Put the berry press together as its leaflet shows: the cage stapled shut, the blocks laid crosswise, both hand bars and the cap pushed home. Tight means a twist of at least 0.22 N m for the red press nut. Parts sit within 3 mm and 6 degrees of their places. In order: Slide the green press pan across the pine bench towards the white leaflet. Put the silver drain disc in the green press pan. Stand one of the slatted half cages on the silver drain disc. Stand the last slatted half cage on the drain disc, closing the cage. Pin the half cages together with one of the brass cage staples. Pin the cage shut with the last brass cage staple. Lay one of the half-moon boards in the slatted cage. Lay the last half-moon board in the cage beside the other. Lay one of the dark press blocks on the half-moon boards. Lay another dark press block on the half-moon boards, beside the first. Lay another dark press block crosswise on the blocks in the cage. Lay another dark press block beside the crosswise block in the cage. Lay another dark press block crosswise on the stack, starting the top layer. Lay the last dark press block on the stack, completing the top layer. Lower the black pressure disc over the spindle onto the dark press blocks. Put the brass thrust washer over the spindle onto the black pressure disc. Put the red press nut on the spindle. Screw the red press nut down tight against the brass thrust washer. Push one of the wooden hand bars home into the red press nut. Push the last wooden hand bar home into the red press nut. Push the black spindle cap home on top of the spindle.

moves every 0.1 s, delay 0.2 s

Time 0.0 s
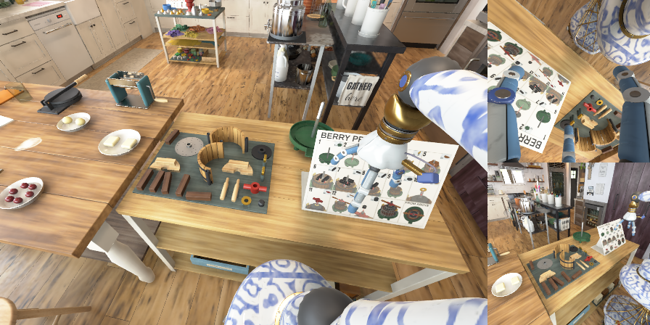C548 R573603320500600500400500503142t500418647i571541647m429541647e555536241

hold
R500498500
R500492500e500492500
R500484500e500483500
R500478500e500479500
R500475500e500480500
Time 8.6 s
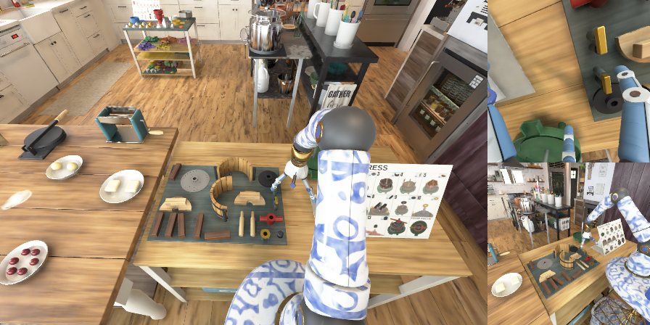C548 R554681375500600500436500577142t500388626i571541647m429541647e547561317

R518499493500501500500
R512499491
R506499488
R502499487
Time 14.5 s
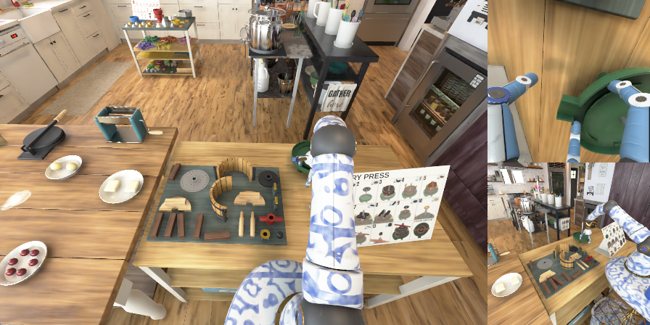C548 R578687393500600501537499593115t500439647i550546645m450545645e550580328

Ri502476501m498477501
R497501491i503476501m498477501
Ri503476500m498477500
Ri504476500m497477500
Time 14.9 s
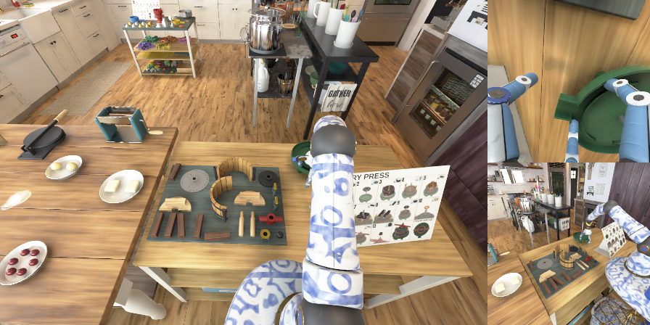C548 R578686394501600502537498593110t500439647i549541646m450540646e550580328

Ri504476499m497477500
Ri504477499m496477500
Ri505477499m495477499
Ri506477498m494477498
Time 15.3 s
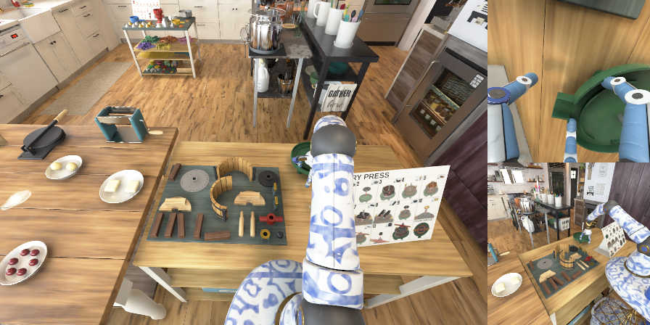C548 R578686394501600502537498593106t500439647i550535646m450535646e550580328

Ri508477498m493477498
Ri508478498
Ri509479498m492480498
Ri509481498m492482498
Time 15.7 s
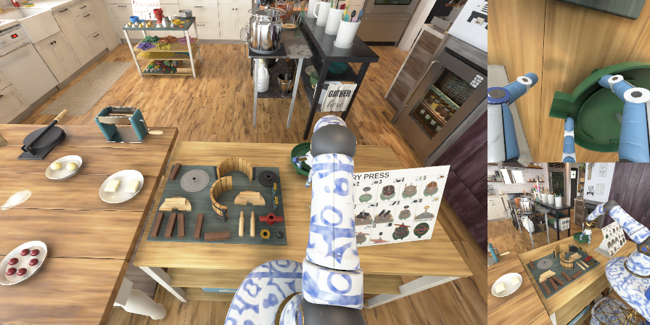C548 R578686394501600502537498593102t500439647i550529647m450529647e550580328

Ri510483498m491483498
Rm491484498
R495501489i511484497m490485498
R493501485i512485497m490486498
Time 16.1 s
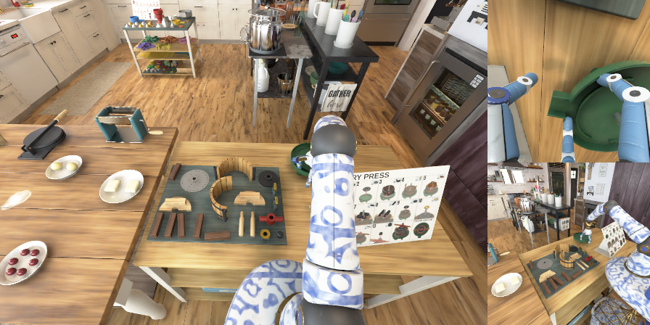C548 R578686394501600502537498593101t500439647i550527647m450527647e550580328

R492501482i512485497m489486498
R491501480i513484497m489485498
R491501482i513483498m488483498
R493501485i514481498
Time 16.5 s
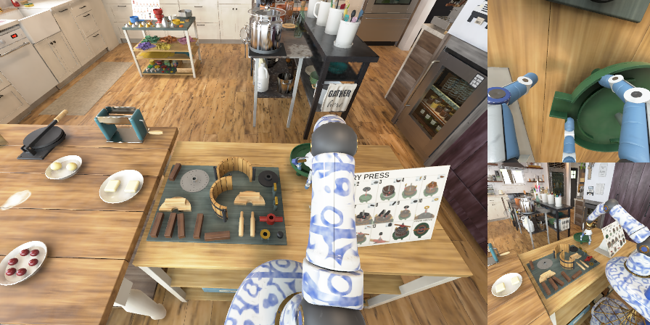C548 R577686391501600502537498593104t500439647i550531647m449532647e550578327

Ri515481497m488481498
Rm487481498
Ri516481497
Rm486481497
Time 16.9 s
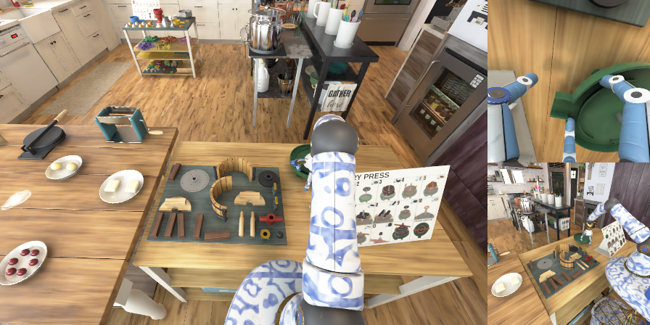C548 R576686389501600502537498593104t500439647i550532647m449532647e549576326

Ri517482497
Rm485483497
Ri517484496
R494502487i518484496m484485497
R491503482
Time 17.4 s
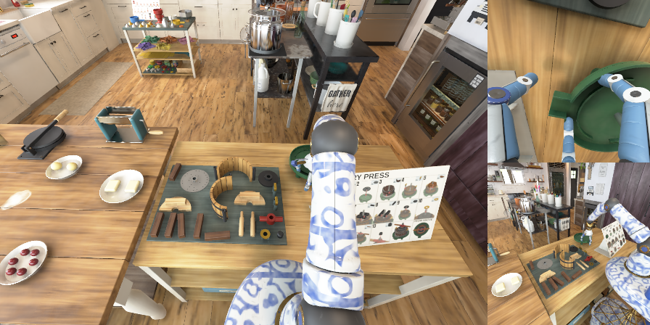C548 R576686389501600502537498593103t500439647i551529647m449529647e549576326

R488503476i519484496m483484496
R487503473m483483496
R486503471
R486503471i520480496m483480497
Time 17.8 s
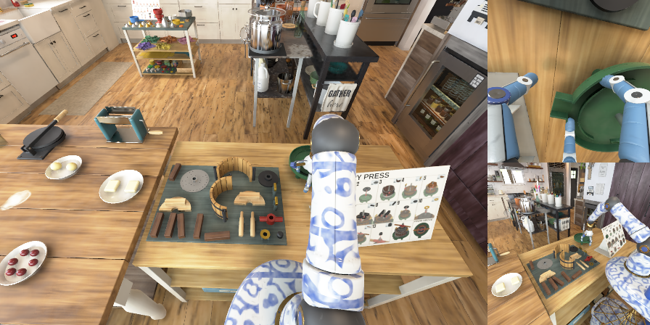C548 R574686386501600503537497593106t500439647i551534647m449534647e548573325

R486503470i520479496
R485503470
R485502469i521475496m483474497
R485502470i522473496m483472497
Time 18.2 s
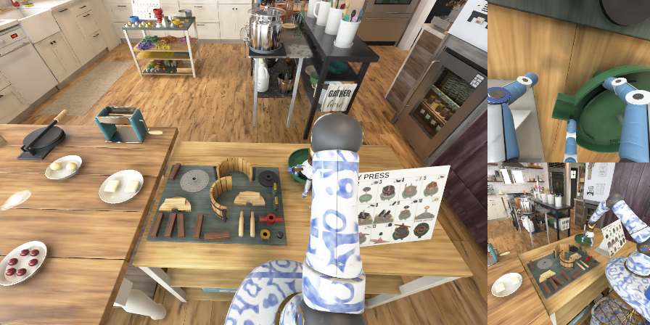C548 R571687379501600503537497593109t500439647i550539646m448537646e546569321

R485503470i522472496m483471496
R485503470i522471496m483470496
R485502469m483468496
R485502469m483467496
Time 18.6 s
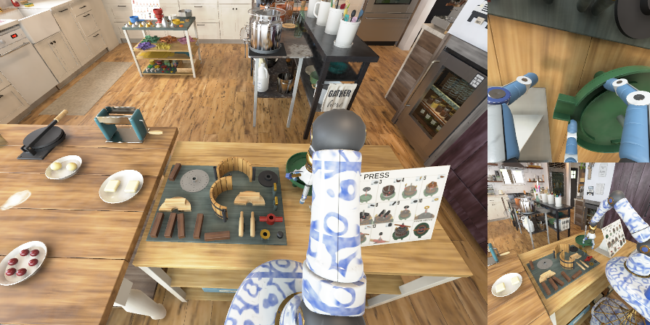C548 R567687372501600503537497593111t500439647i549541646m448539646e544564318

R485502469i521468496
R485502470m483466496
R488502475m484466496
Ri520467497
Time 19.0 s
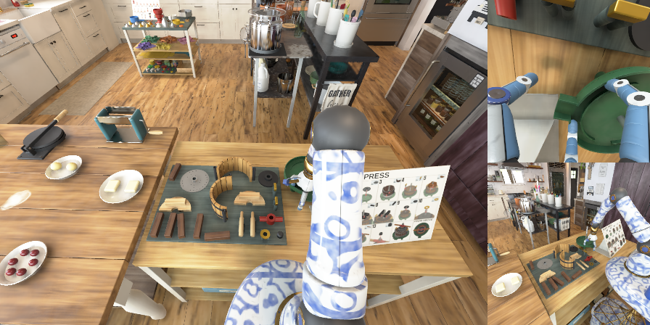C548 R564687365501600503537497593111t500439647i550542646m448539646e543560315

Rm485466496
hold
Rm486470496
Rm485470496
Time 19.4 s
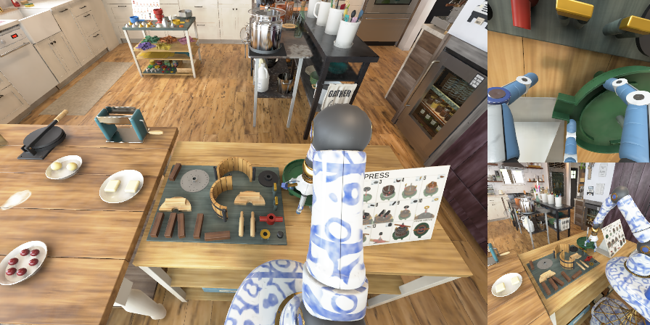C548 R562687361501600502537497593108t500439647i549539646m448535646e542559314

Ri519473496
Ri520473495
Rm484475495
Ri521476494m484477495
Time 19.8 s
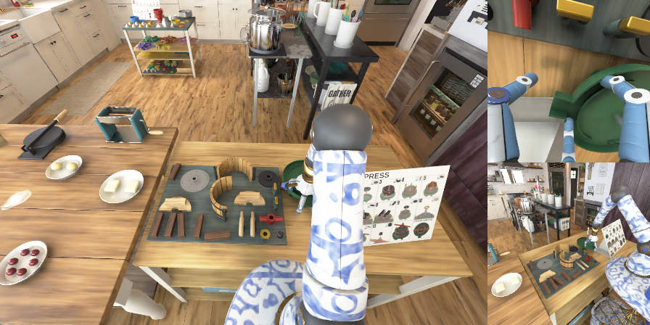C548 R562686361501600503537497593104t500439647i550533647m449529647e542559314

Rm484479495
Rm483481495
R494503488i522480494
R492503486m482483495
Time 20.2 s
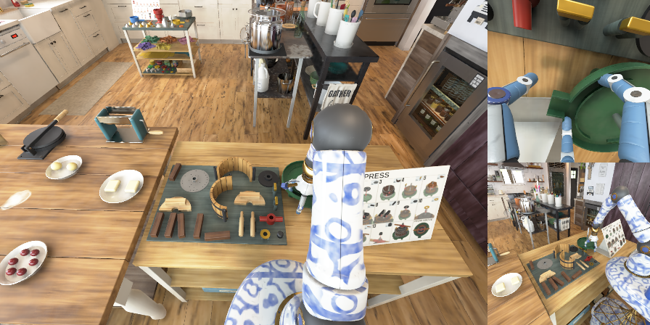C548 R562686361501600502537497593101t500439647i551528647m449525647e542559314

R491503485i523482495m481484495
R491503484i523483495m481485496
R490503483i524483495m481486496
R490504482i525483494m481487496
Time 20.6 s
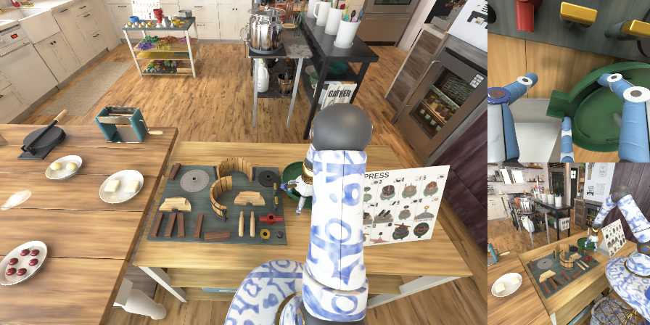C548 R561686360501600503538497593101t500439647i550527647m448525647e542558313

R491504484i526483494m481487496
Rm482487496
Ri527481494m482487496
Ri528481493
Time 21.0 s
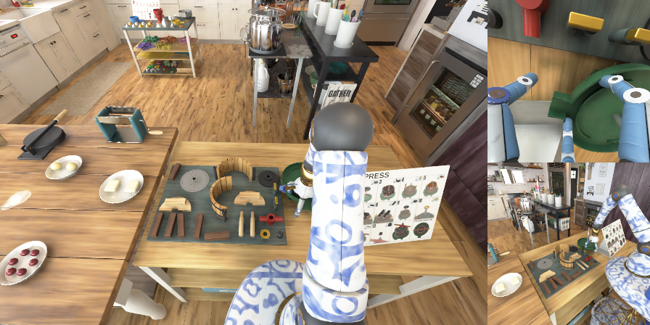C548 R560687358501600503538497593104t500439647i550531647m447528647e541557312

Rm482488496
Ri529481493m482489496
hold
Rm481490496
Ri530482492
R496503494m481490496
R498502499
R500496502i530482492m481491496
